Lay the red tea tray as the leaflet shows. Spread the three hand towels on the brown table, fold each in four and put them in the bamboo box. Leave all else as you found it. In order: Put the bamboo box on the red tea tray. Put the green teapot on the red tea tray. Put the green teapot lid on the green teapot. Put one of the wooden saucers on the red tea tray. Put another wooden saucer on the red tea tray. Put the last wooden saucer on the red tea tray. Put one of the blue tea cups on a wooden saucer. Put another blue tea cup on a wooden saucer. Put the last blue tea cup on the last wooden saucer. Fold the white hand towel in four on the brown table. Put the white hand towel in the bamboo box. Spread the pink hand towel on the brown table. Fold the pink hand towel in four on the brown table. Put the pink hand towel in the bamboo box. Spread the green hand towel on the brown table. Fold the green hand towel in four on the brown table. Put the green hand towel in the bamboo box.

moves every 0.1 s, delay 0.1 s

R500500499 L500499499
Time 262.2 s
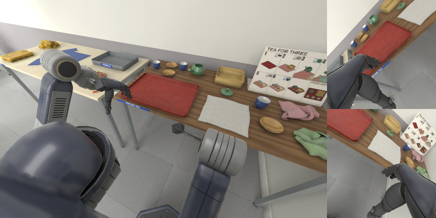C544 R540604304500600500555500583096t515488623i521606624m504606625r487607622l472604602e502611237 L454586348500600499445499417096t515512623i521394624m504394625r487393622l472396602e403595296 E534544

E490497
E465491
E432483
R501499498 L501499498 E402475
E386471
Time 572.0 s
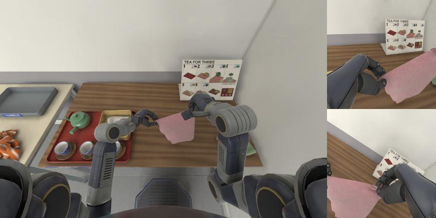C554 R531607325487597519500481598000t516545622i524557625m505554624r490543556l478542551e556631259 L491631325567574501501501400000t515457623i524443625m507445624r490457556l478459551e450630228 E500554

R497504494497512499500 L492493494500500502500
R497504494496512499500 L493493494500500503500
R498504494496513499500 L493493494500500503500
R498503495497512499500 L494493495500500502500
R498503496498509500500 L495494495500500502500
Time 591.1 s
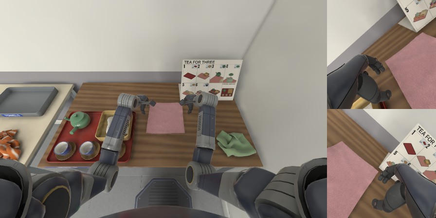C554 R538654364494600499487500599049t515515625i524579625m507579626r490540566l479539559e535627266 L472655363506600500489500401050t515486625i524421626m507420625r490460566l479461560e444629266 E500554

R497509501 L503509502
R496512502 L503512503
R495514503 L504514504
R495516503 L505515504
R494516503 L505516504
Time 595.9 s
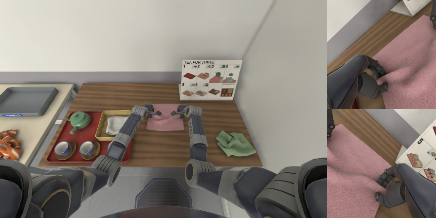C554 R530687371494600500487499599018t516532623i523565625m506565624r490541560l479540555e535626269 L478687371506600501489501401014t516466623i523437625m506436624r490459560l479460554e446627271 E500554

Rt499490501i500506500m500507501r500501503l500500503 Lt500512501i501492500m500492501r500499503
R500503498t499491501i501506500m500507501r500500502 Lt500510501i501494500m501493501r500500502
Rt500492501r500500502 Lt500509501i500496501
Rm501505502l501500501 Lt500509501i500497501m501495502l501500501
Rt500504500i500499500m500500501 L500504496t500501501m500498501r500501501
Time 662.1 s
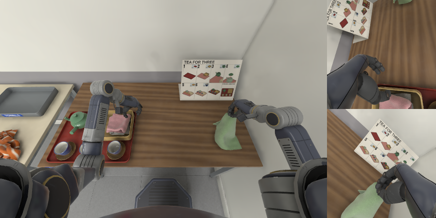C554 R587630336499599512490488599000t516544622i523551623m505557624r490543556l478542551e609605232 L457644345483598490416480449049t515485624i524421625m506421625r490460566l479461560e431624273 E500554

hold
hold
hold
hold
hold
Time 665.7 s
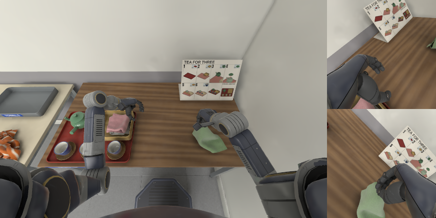C554 R548639327500600500484500599000t516544622i523551623m505557624r490543556l478542551e591622242 L465641343527595483451498413052t515487624i524419625m506419625r490460566l479461560e438629262 E500554

Re464515494
Re464513496
Re464512497
Re465509498
R496498500e466507502 L501499499500498498500t500501500i500499500
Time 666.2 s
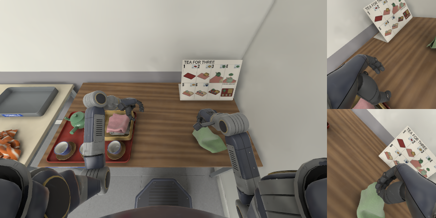C554 R549639327500600500484500599000t516544622i523551623m505557624r490543556l478542551e572629239 L465641343527595483451498413052t515487624i524419625m506419625r490460566l479461560e438629263 E500554

R489495502501499500500e452507507 L502499498499495497500
R484494502500498500500e431504509 L502499497499494496500
R483493501499498500500e432498511 L503499497499493495500
R484492502500497499500e450495512 L503500498499493494500
R488490504e465494514 L504500498499494494500
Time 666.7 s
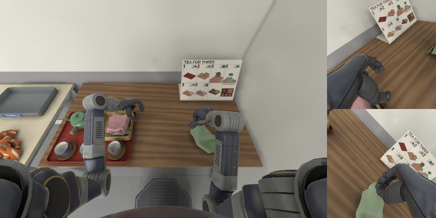C554 R543637328500600500482500598000t516544622i523551623m505557624r490543556l478542551e544631242 L466641343534593485459500409054t515488624i524419625m506419625r490460566l479461560e440630260 E500554

R490488504501498500500 L504500497499495494500
R492486505502499501500 L504499497499495493500
R494485505504500501500 L504500497498495493500
R496484505504500501500 L504501497498496493500
R497483505504500501500 L504501498499496493500
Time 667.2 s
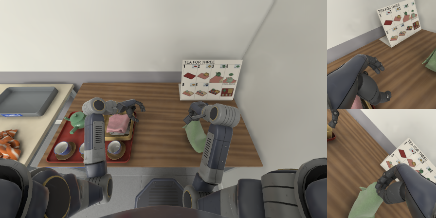C554 R538631331500600502479498598000t516544622i523551623m505557624r490543556l478542551e531628248 L468640342545588486468502405054t515488624i524419625m506419625r490460566l479461560e442631256 E500554

R499482505504500501500 L504501498499495492500
R500482505504500501500 L505501497499495493500
R500482505504500501500 L505501497499495493500
R500482506504500501500 L505501497498496493500
R500481506504500501500e483489514 L504501497498496493500
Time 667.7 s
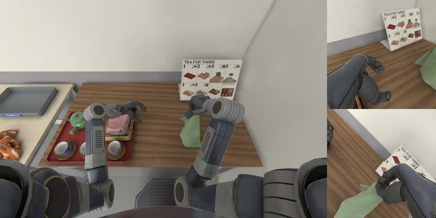C554 R537620335498599511479489597000t516545622i523551623m505557625r490543556l478542551e523625255 L471641341559580489477503403054t515488624i524419625m506419625r490460566l479461560e444632251 E500554

R499481505504500501500e481487513 L505502497499495493500
R499482505504500501500e485489513 L504502497499495493500
R500482505504500500500e489491514 L505501496499496493500
R500481506504500500500 L505501497499495493500
R501481506504500501500 L505501497499495492500
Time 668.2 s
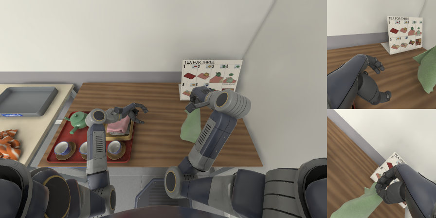C554 R536611339497598518479482596000t516545622i523551623m505557625r490543556l478542551e516620262 L474642340570571492486503401054t515488624i524419625m506419625r490460566l479461560e447632246 E500554

R500482506504500501500 L505501497499495493500
R500482505504500501500 L505502497498495493500
R500481505504500501500 L505501497498496493500
R500482505504500501500 L504501497499496493500
R500486505503500501500 L504501497499496494500
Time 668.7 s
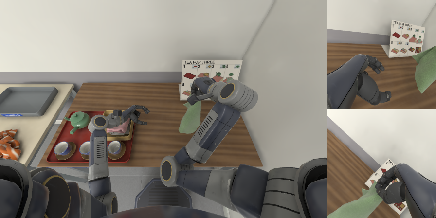C554 R536600343495597525480474595000t516545622i523551623m505557625r490543556l478542551e512614270 L477642339580561497495501400054t515488624i524419625m506419625r490460566l479461560e449632241 E500554

R500489503503500501500 L504501498499497496500
R500491501i498492496 L503500498500498497500
R500494500 L502500498500499498500
R500498500501500500500
hold
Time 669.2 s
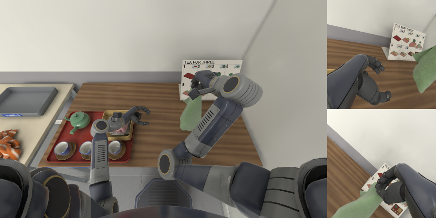C554 R535595345494596529480471593000t516545622i524551623m505557625r490543556l478542551e510611274 L479643339584554501501500400054t515488624i524419625m506419625r490460566l479461560e451632238 E500554

hold
hold
hold
hold
R502499498 L501499499
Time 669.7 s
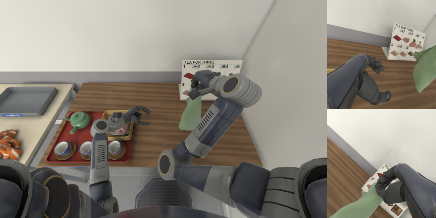C554 R535595345494595530480470593000t516545622i524551623m505557625r490543556l478542551e510612273 L479643339584554500501500400054t515488624i524419625m506419625r490460566l479461560e451632238 E500554

hold
hold
R501500499
L501500499
hold
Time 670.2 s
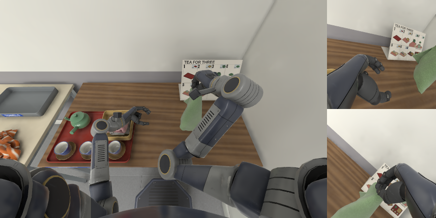C554 R536595345494595530480470593000t516545622i524551623m505557625r490543556l478542551e511612274 L479643339584554500501500400054t515488624i524419625m506419625r490460566l479461560e451632238 E500554

hold
hold
hold
hold
hold
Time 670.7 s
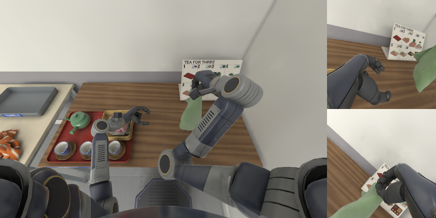C554 R536595345494595530480470593000t516545622i524551623m505557625r490543556l478542551e511612274 L479643339584554500500500400054t515488624i524419625m506419625r490460566l479461560e451632238 E500554

hold
hold
hold
hold
hold
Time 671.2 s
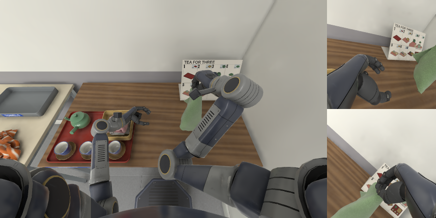C554 R536595345494595530480470593000t516545622i524551623m505557625r490543556l478542551e511612274 L479643339584554500501500400054t515488624i524419625m506419625r490460566l479461560e451632238 E500554

hold
hold
hold
hold
hold
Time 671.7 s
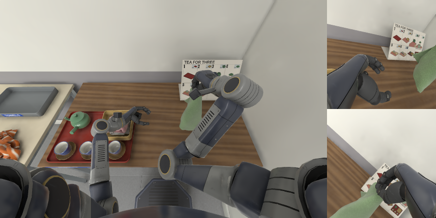C554 R536595345494595530480470593000t516545622i524551623m505557625r490543556l478542551e511612274 L479643339584554500501500400054t515488624i524419625m506419625r490460566l479461560e451632238 E500554

hold
R500499498500499500500 L502498499
R500499498500497500500 L503497500
R501499497500495500500 L504496501
R502500497500495500500 L505495502
R501499496500494500500e499496506 L506494503
R501499495500493500500e499495508 L507494503
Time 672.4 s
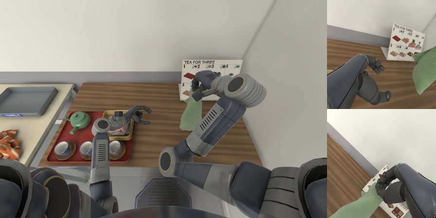C554 R536595345492595529475470592000t516545622i524551623m505557625r490543556l478542551e511611275 L481641340584554500500500400054t515488624i524419625m506419625r490460566l479461560e450632238 E500554

R501499495500492501500 L507494503
R501500496501492501500 L507493502i500501500
R501500496501492500500 L507493502
R501499496500492500500 L507494503
R501499496500493500500 L507494503
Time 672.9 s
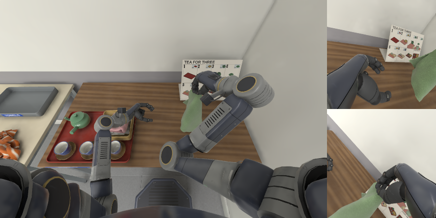C554 R536595343488595528462469587000t516545622i524551623m505557625r490543556l478542551e512610279 L484638342584554500500500400053t515488624i524419625m506419625r490460566l479461560e449632240 E500554

R501500496500493500500 L507494503t500499500m500501500
R501500496500492501500 L507494503
R502497497501493501500e508499509 L507494502
R505493500503494499500e538519507 L507494502
R501498496501492500500e567537499 L507493503
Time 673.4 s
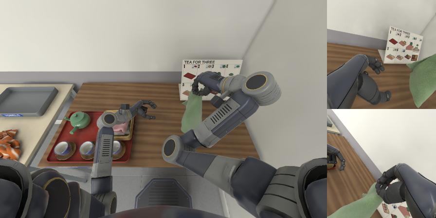C554 R536595341483595527450468581000t516545622i524551623m505557625r490543556l478542551e515608284 L488635344584554500500500400052t515487624i524419625m506420625r490460566l479461560e448632243 E500554

R499505492498491501500e560530494 L508493503
R499505493498492502500e539516495 L508493503
R499501495499492501500e527508499 L506494502
R499500496500492501500e523505500 L505494502t500498500i500501500
R499499496500492501500e521503500 L506494503t500499500
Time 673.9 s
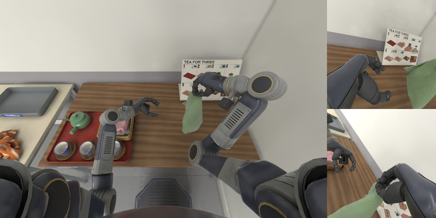C554 R536595339480595524439469573000t517545622i524552623m505557625r490543556l478542551e540620283 L491632346584554500501500400052t515487624i524419625m506420625r490460566l479461560e446632246 E500554

R500499496500493500500e519503500 L507494503
R501500496500493500500e517502500 L507494503
R501500496500493501500e515502500 L506493502
R500499496500493501500e513501500 L505494502m500501500
R500499496501494500500e510500500 L504496501
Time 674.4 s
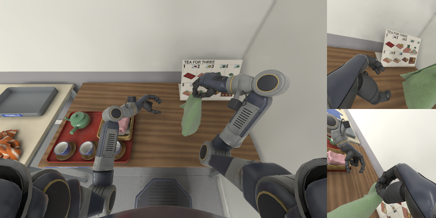C554 R536595338477595521430469564000t517545622i524552624m505556624r490543556l478542551e550622283 L494629348584554500501500400051t515486624i524420625m506420625r490460566l479461560e445632249 E500554

R500500497501496500500e507500500 L503497501
R500500498500498500500e505500500 L502497500
hold
L500499499
L500500499
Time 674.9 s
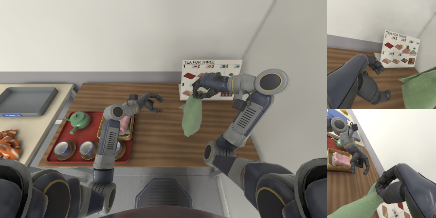C554 R536595337475595519425468559000t517545622i524552624m505556624r490543556l478542551e554622283 L496628349584554500501500400050t515486624i524420625m506421625r490460566l479461560e445632250 E500554

hold
hold
L502500499500500499500
L505501500t501495500i500502500m500502500l500500499
L508503501t500498500
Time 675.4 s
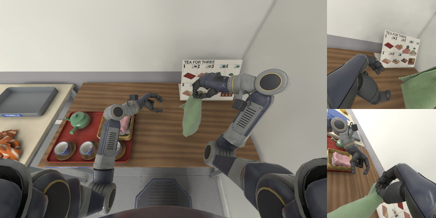C554 R536595337475595520426468559000t517545622i524552624m505556624r490543556l478542551e554622283 L497628349584554500501500400050t515486624i524420625m506421625r490460566l479461560e445632250 E500554

L510504502t501493500i500504500m500503500r500500499
L513505502t500500501i500502500m500501500r500499500
L514505502t500494500i500503500m500503500r500500499
L514505502t500501500i500501500m500500501r500500501
L514505502t499500500m500500501
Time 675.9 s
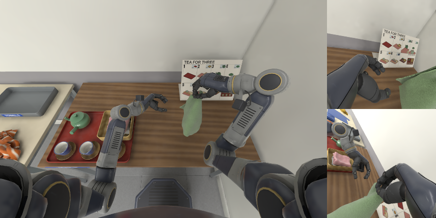C554 R536595337475595520426468559000t517545622i524552624m505556624r490543556l478542551e554622283 L503630350584554500500500400042t515481625i524424625m506424625r490460565l479461559e445632252 E500554

L514505502t500501500i500501500m500501500l500500501
L514505502i500501500
L514504502t500494499i500503500m500504499r500500499l501500500
L514505501t500498500r499500500
L514505501t500493499i500504500m500504499r500500499
